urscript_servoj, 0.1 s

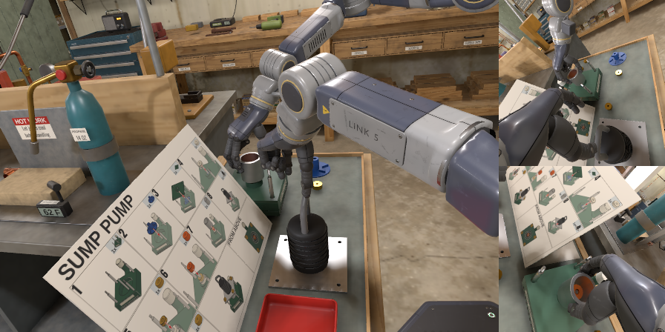R joints 36 88 -112 79 82 -32 17, 592 -124 123, 0 0 -100, 84 55 0, 48, tips 17 17 124, 25 80 125, 6 80 125, -10 43 56, -22 42 51. L joints 47 72 -84 100 80 -62 -12, 476 84 193, 0 0 -100, -48 88 0, 65, tips 15 -9 124, 23 -92 126, 6 -86 125, -10 -40 66, -21 -39 60. Torso joints 605. Base. Camera 441 638 546, 18 -85 -49, -98 -12 -15
servoj([0.6280, 1.5399, -1.9523, 1.3752, 1.4260, -0.5606, 0.2891]) # right
rq_move(128) # right
set_thumb([0.017, 0.017, 0.124]) # right
set_index([0.025, 0.080, 0.125]) # right
set_middle([0.006, 0.080, 0.125]) # right
set_ring([-0.010, 0.043, 0.056]) # right
set_little([-0.022, 0.042, 0.051]) # right
servoj([0.8184, 1.2600, -1.4715, 1.7447, 1.3982, -1.0830, -0.2008]) # left
rq_move(82) # left
set_thumb([0.015, -0.009, 0.124]) # left
set_index([0.023, -0.092, 0.126]) # left
set_middle([0.006, -0.086, 0.125]) # left
set_ring([-0.010, -0.040, 0.066]) # left
set_little([-0.021, -0.039, 0.060]) # left
set_torso([0.605])
set_base([0.000, 0.000, 0.0000])

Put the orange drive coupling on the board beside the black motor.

servoj([0.6504, 1.6132, -1.9046, 1.4171, 1.4947, -0.6176, 0.2686]) # right
rq_move(167) # right
set_thumb([0.021, 0.063, 0.105]) # right
set_index([0.022, 0.054, 0.119]) # right
set_middle([0.006, 0.055, 0.117]) # right
set_little([-0.021, 0.041, 0.052]) # right
servoj([0.6428, 1.2782, -1.4656, 1.6388, 1.3193, -1.0472, -0.0604]) # left
rq_move(128) # left
set_thumb([0.015, -0.019, 0.124]) # left
set_index([0.023, -0.084, 0.125]) # left
set_middle([0.006, -0.075, 0.125]) # left
set_little([-0.021, -0.039, 0.059]) # left
set_base([0.000, 0.000, -0.0004])
